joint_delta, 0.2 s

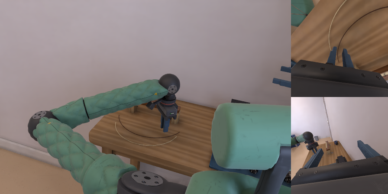R joints 71 43 -50 101 -61 39 -41, 843 -73 312, 27 96 -7, 96 -26 12, 110. L joints 69 64 -59 123 -92 104 5, 635 339 55, 0 -1 -100, 78 63 -1, 20. Torso joints 470. Camera -387 105 780, 83 27 -49, 34 -94 7

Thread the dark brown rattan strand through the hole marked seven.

R502500500499500501501500 L497496480499486482502497 T498
